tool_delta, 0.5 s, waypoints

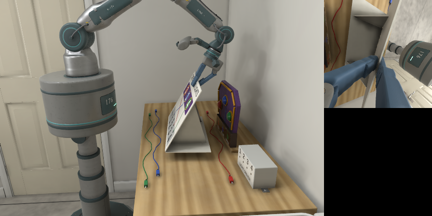R 143 276 1124, -49 87 2, -87 -50 6, 2. Base. Camera 562, -1 32 95, 100 3 0

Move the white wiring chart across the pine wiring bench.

R315496491499466559498 B500500500
